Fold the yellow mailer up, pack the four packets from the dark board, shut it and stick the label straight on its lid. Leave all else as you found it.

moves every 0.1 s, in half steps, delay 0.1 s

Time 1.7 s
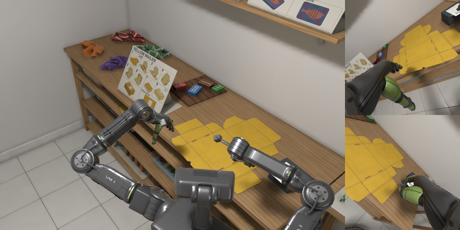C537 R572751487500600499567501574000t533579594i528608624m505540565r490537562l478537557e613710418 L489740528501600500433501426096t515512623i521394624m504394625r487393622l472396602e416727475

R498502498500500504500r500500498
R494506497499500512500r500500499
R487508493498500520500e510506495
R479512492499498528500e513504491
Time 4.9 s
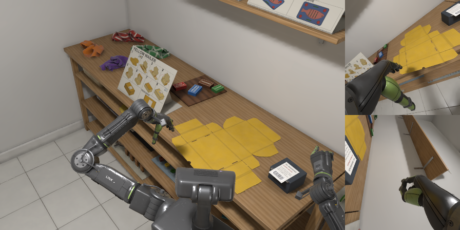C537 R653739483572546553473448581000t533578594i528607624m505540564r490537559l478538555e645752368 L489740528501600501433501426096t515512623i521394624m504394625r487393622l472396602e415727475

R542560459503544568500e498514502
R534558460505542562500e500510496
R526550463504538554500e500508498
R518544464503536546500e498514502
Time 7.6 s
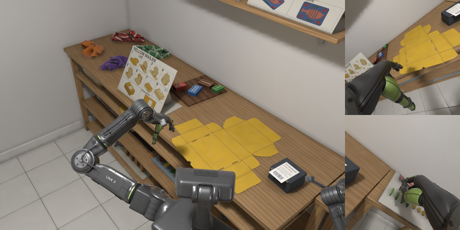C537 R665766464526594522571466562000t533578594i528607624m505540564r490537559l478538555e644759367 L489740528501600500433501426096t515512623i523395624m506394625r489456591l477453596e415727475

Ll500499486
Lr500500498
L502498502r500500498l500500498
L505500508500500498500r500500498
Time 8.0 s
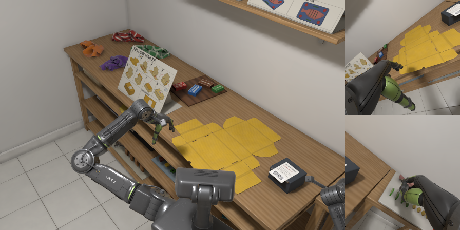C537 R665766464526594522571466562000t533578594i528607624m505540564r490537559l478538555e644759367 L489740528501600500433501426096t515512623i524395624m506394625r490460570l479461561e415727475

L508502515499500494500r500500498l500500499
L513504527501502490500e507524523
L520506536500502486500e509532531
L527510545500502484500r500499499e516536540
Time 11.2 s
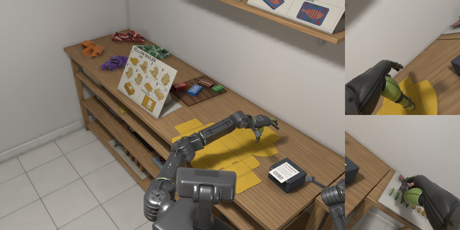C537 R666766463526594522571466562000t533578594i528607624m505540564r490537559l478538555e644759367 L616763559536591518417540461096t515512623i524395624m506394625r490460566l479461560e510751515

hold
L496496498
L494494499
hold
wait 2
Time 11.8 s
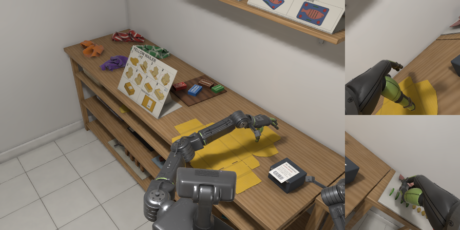C537 R666766463526594522571466562000t533578594i528607624m505540564r490537559l478538555e644759367 L615763558536591518418540461096t515512623i524395624m506394625r490460566l479461560e510751515

B500502499
B499509498
B498517496
B498526495
B497534493
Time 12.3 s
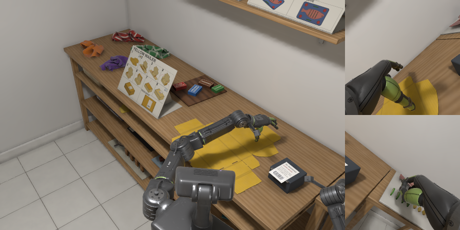C537 R664767464525594522572466561000t533578594i528607624m505540564r490537559l478538555e641759368 L614763559536592518417540461096t515512623i524395624m506394625r490460566l479461560e508751517

B496542491
B496549489
B496555488
B496559487
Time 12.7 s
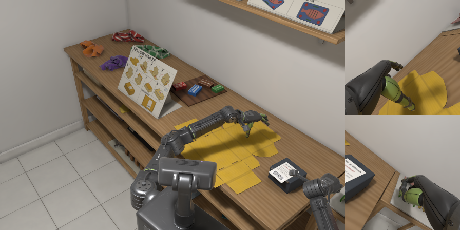C537 R651766471526594521573466559000t533578594i528607624m505540564r490537559l478538555e626758376 L604763568537591517416540463096t515512623i524395624m506394625r490460566l479461560e496751528

B495563486
B495567485
B495569484
B495570484
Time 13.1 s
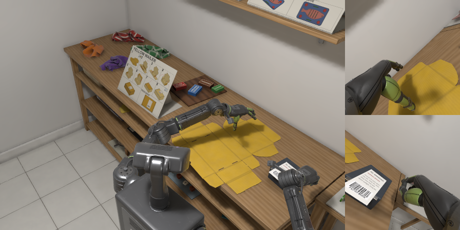C537 R633766482527594520576466556000t533578594i528607624m505540564r490537559l478538555e604759388 L590763581538591515415540467096t515512623i524395624m506394625r490460566l479461560e481751546

B494570485
B494569485
B495566486
B495562486
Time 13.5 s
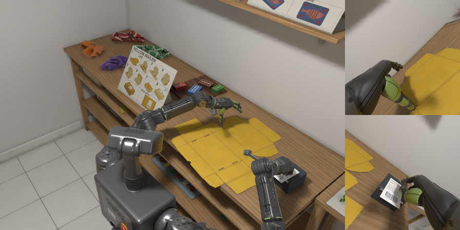C537 R612766496528594519578466553000t533578594i528607624m505540564r490537559l478538555e579759403 L574763596538591513413540471096t515512623i524395624m506394625r490460566l479461560e464751566

B495558487
B496552488
B496546490
B497539491
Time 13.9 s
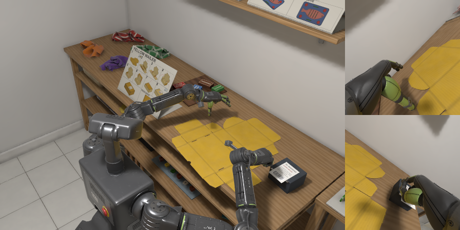C537 R596766508529594518580466549000t533578594i528607624m505540564r490537559l478538555e559759416 L561763610539591511412541474096t515512623i524395624m506394625r490460566l479461560e451751584

B497532493
B498524495
B499515497
hold
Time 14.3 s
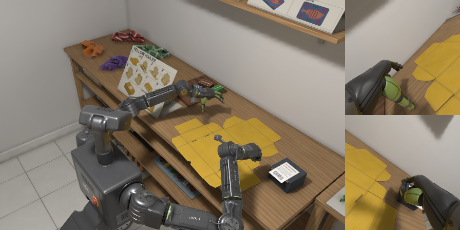C537 R587766515529594517581466548000t533578594i528607624m505540564r490537559l478538555e548759424 L554763618539591511412541476096t515512623i524395624m506394625r490460566l479461560e443751594

hold
hold
hold
hold
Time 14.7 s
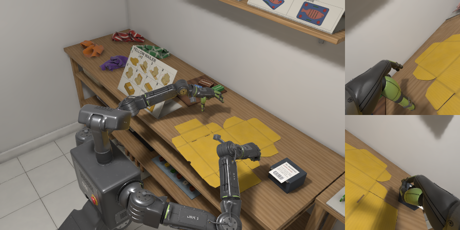C537 R587766515529594517581466547000t533578594i528607624m505540564r490537559l478538555e547759424 L555763618539591511412540477096t515512623i524395624m506394625r490460566l479461560e443751595

R496496501 L496498501 E499500
E484502
E456504
E422508
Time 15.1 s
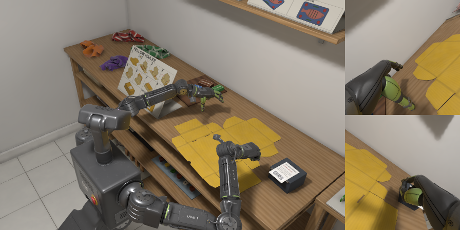C537 R586766516529594517581466548000t533578594i528607624m505540564r490537559l478538555e547759425 L554763618539591511412540476096t515512623i524395624m506394625r490460566l479461560e443751595

E395510
E384511
E391511
E415508
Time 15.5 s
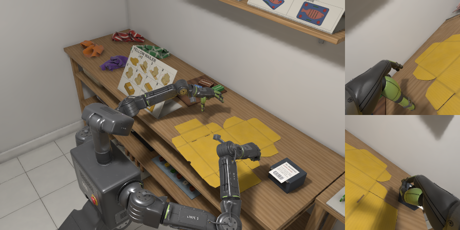C537 R586766515529594517581466547000t533578594i528607624m505540564r490537559l478538555e547759424 L554763618539591511412540476096t515512623i524395624m506394625r490460566l479461560e443751595

hold
hold
hold
hold
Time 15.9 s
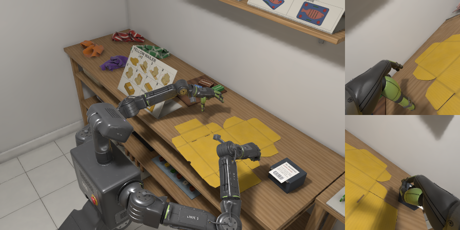C537 R586766515529594517581466547000t533578594i528607624m505540564r490537559l478538555e547759424 L554763618539591511412540476096t515512623i524395624m506394625r490460566l479461560e443751595

hold
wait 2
R497524498 L498512496t500495501i500505501m500505500
R498548496 L497526493i500508501
R499560494 L498534492m500505500
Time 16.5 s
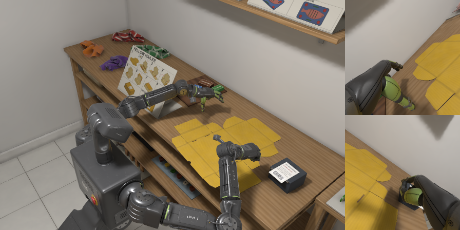C537 R586770515529594517581466548000t533578594i528607624m505540564r490537559l478538555e546761423 L554765618539591511412540477096t515510624i524398625m506396625r490460566l479461560e442753595

R499558494 L498532492t500493500i500505500m500505500
R497558493 L498534492i500503500m500505500
R496558495501500498500 L498536492498498499500t500494500i500505500m500505500
R498560496 L499546494t500496500m500505500
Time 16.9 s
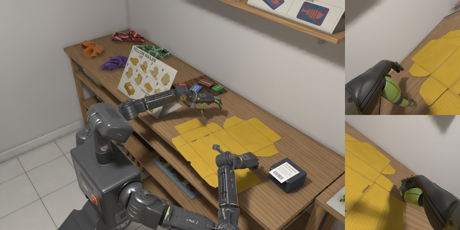C537 R586781514529594517581466547000t533578594i528607624m505540564r490537559l478538555e545765420 L555772616539591511412540476085t515503624i524404625m506402625r490460566l479461560e441756595

R498558499 L498554496t500494501i500502500m500502500
R500544500 L498544499t500483501i499506501m500507500r500500498l500499498
R499528502e498506499 L497528501t500495500i500502500m500502500r500500499l501500500
R497518501 L497518501t500489500i500506500m500506500r500500498l501500498
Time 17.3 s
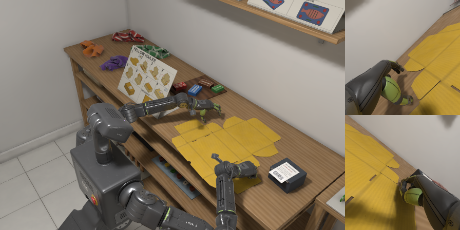C537 R586794514530594518581466547000t533578594i528607624m505540564r490537559l478538555e543770418 L555783616539591510412541475067t515491625i523410626m506408625r490460566l478461559e440762595

R498516499 L497516498t500508499i500498499m501500500r500500501l500500501
R498510499 L497516498502500501500t500509500
Ri501503498 Lt500513499i500497500m500499500l500500501
Ri501503498 L499516502t500514499
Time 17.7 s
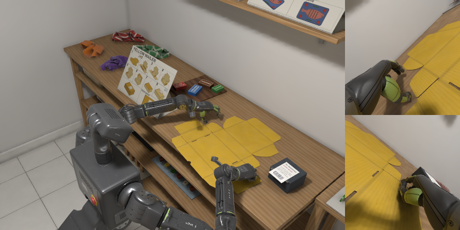C537 R586797514530594518581465547000t533578594i528607624m505540564r490537559l478538555e543771418 L555784615540591511412541476063t515488624i523410625m507410625r490460566l478461559e440763595

Ri501503497 Lt501516499
L497516501t501517499
R497502501i500503497 L496514499t501518499
R490504501i500502497 L485510497t501519499
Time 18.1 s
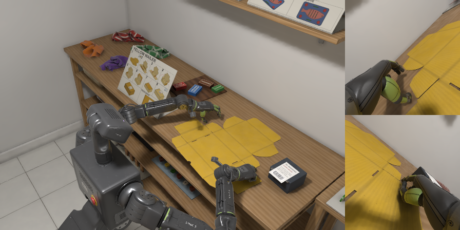C537 R586797514530594518581465547000t533578594i529609622m505540564r490537559l478538555e543771418 L555784615540591511412541476066t515490624i523409625m506410625r490460566l479461559e440763594

R481504500 L470506495t501519498
R471504498 L455508492t501518498e456506519
R462502496t500499502i500498500 L447510489t501515497e445508522
R459502497t500498503i500499500 L444510487e444508521
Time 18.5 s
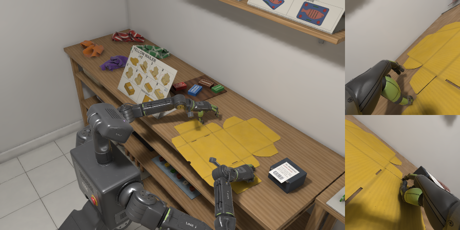C537 R583798513530594518581465547000t533580592i529612619m505540564r490537559l478538555e542771417 L550783614539591511412541476074t516498625i523409625m506410625r490460566l479461559e435763597

R459502497i500498501 L442512486t500512497e443510518
R460502495t500497503 L443510489t500510498e445512514
R460502495t500497503i500498502 L443510489t499509498e445512512
R460502495i500497502 L444510487t499507498e443508511
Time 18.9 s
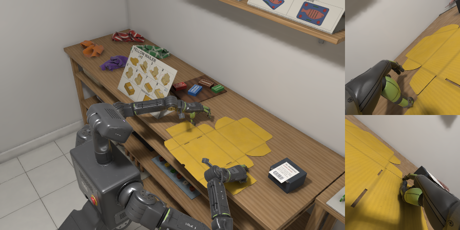C537 R575798513530594518581465547000t532579593i529612619m505540564r490537559l478538555e542772416 L539783611540591511412541476077t516501624i523409625m506410625r490460566l479461559e424764601

R460502495t500497503 L442510486t499505498
R460502495 L442508486t500504499
R460502495t501497503i499497502 L444508487t500503499
R460504495i499497502 L445506486t500503499
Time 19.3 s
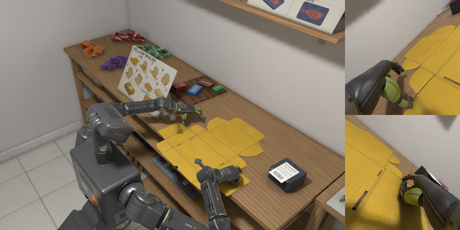C537 R565798511530594518581465547000t532578594i529611620m505540564r490537559l478538555e541773415 L526783608539591511412541476074t515499623i523409625m506410625r490460566l479461559e410765603

R460504495 L447506487t500507499i500497500m500497500
R466504497t501498503i499496502 L456504488
R477498499 L468496491t500512499i500495500m500494500
R494464501497498501500i499495502 L486464493500502500500m500496500
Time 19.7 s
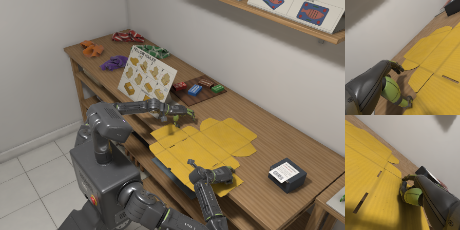C537 R559798511530594518581465547000t533578594i529611621m505540564r490537559l478538555e541775416 L517784606539591511412541476076t515498623i524407626m506408625r490460566l479461559e402765604

R512430503500492500500 L499430487502508501500t501509499i500495500m500495500
R532438506508472495500t500501499i500499500e500460457 L501436451507526507500t500501501i500497500
R544468505514450493500t499502498i501502499e482458419 L499468411512544515500t500497502
R551486502517440492500i501503499 L498488389515552517500t500496502
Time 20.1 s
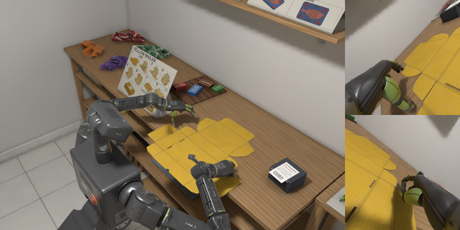C537 R562788513528593525573462558000t533577597i528607622m505540564r490537559l478538555e540767409 L515774598537592509408538489092t515509622i524402626m506402625r490460566l479461559e404759605

R551492502517440492500 L498492389515552517500
R543494504514450493500t500500499 L499496411513542513500
R533492505513464494500 L499496432510532511500
R527494503510470495500 L498496444506526509500
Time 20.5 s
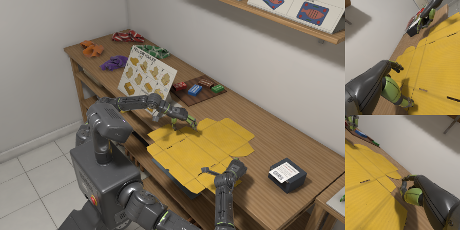C537 R571787514520588542546454575000t532578595i529610621m505540564r490537559l478538555e537763401 L515773579530595509406527522089t515505624i524402626m506401625r490460566l479461559e410757604

R525496502509470497500 L497496446506526509500e527484499
R525494502509472497500e505504508 L497496446507526507500e529484495
R524494504509472497500e505522518 L496496447507524507500
R521496504508472495500e505536525 L498496448506524509500
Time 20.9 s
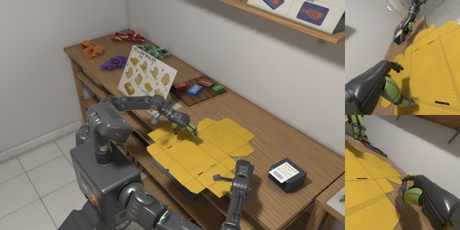C537 R577785515512585552528447580000t533578595i529610621m505540564r490537559l478538555e538761401 L514773567525596509411519542089t515505624i524402626m506401625r490460566l479461559e416754604

R523494505509472494500e504548534 L498498448506524509500
R527496506510468495500e507560552 L497496438508528510500
R534496506512458493500 L496496421511536512500
R536496507512454493500 L498496415511540512500
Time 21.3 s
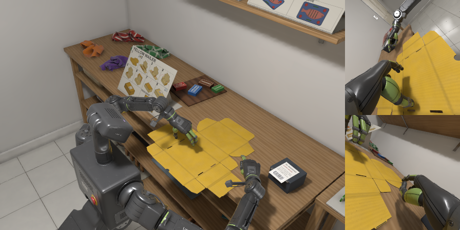C537 R583785516503581559509441580000t533578595i529610621m505540564r490537559l478538555e539771408 L514772555520597510420510559089t515505624i524402626m506401625r490460566l479461559e425752602

R523494505510470495500 L497496446507526507500
R505496503 L496498481
hold
R496496499498500499500
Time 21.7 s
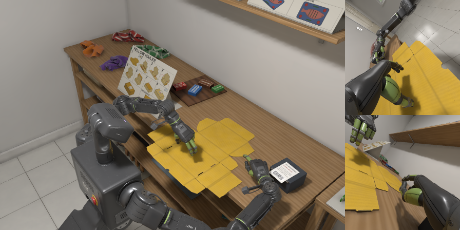C537 R588785518491576564490435576000t533578595i529610621m505540564r490537559l478538555e542775421 L514772543517598513432502574089t515505624i524402626m506401625r490460566l479461559e434750599

hold
hold
hold
hold
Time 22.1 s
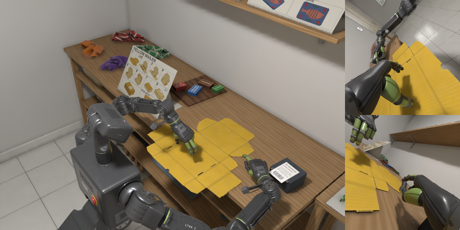C537 R588784518491577564489436576000t533578595i529610621m505540564r490537559l478538555e542775421 L514772543517598513432502573089t515505624i524402626m506401625r490460566l479461559e434750599

R494496501
R494494501
hold
hold
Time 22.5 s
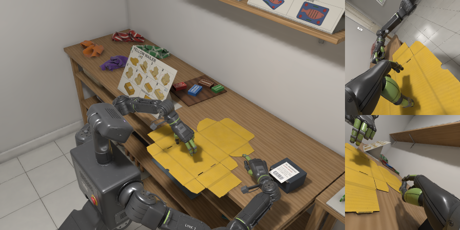C537 R587784518491577564490436576000t533578595i529610621m505540564r490537559l478538555e542775421 L514772543517598513432502573089t515505624i524402626m506401625r490460566l479461559e434750599

hold
R490526527502520518500 L492522490504504498500
R484550547503538533500 L487548480507506493500
R484542535502528525500 L488562482504506493500
R492512512502512508500 L494560491
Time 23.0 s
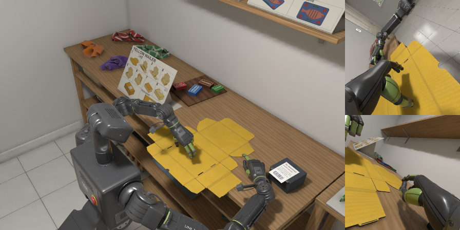C537 R585791524491575566511435575000t533578595i529610621m505540564r490537559l478538555e540780419 L513779540520597515434502575089t515505624i524402626m506401625r490460566l479461559e433755599

L497544498
R497498501 L498526499501500498500
L496518499
R497498505500498500500 L496516499
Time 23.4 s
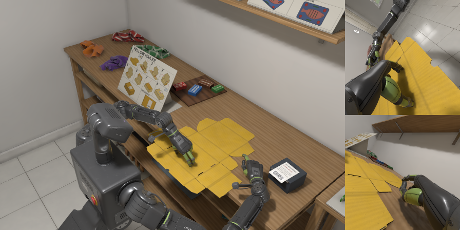C537 R585791524492574566514435575000t533578595i529610621m505540564r490537559l478538555e539780419 L513787540521597515435502576089t515505624i524402626m506401625r490460566l479461559e432759599

R492500531501496503500 L497512501
R487502556503492507500
R484502568503490507500
R484502568503490507500
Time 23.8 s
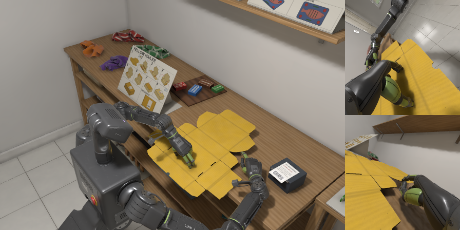C537 R584792531488573567513435574000t533578595i529610621m505540564r490537559l478538555e540781425 L512790540522596515435503576089t515505624i523401626m506402625r490460566l479461559e432760599

R484502568503490507500e506498571
R486502565503490507500e505494570
R491494539 L497492501
R494488513 L501482503503500499500
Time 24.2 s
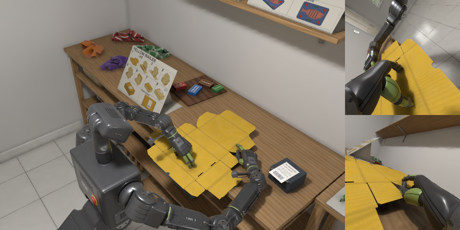C537 R581793545478571567511434574000t533578595i529610621m505540564r490537559l478538555e542781440 L512790540522596515435503576089t515505624i523401626m506401625r490460566l479461559e432760599

L511464509512502486500
L523454520519502474500
L535460530522502469500
L541476536522502469500
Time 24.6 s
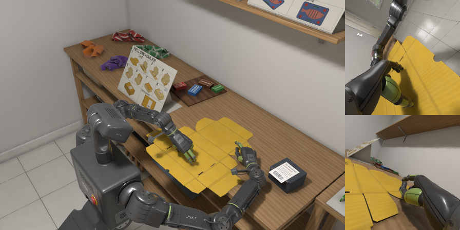C537 R580792547478571567511434574000t533578595i529610621m505540564r490537559l478538555e542780441 L515783542531593522436503577089t515505624i524401626m506401625r490460566l479461559e432757599

L544486538522500469500e497498501
L542490535521500471500
L526502522514500483500
L507520507504500493500
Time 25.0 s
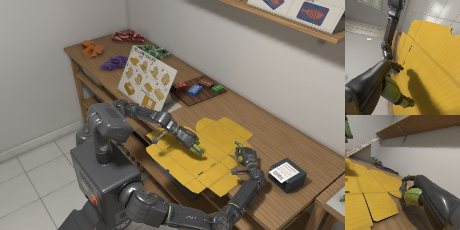C537 R580792547478571567511434574000t533578595i529610621m505540564r490537559l478538555e542780441 L526779551550579536437505578089t515505624i524401626m506401625r490460566l479461559e431757600

L499526502
L499526502
L501524503
L499526502
